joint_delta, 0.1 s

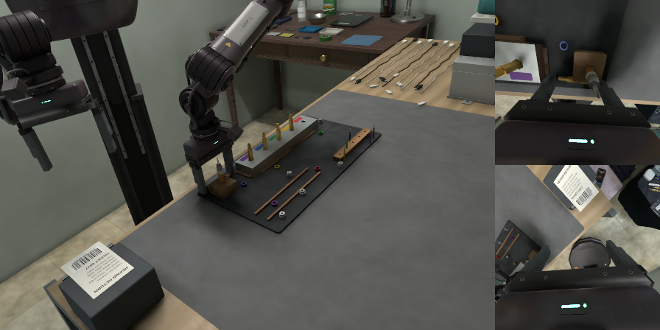R joints 10 -4 -24 113 2 -114 32, 460 -53 221, 16 7 -99, -16 -98 -10, 110. L joints 42 48 -76 102 -71 -34 -16, 360 195 20, 0 0 -100, 50 -86 0, 83. Torso joints 834. Base. Camera 1133 91 539, -82 20 -54, 31 94 -13

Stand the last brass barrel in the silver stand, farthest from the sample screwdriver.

L499500500499501501498474 B500500500
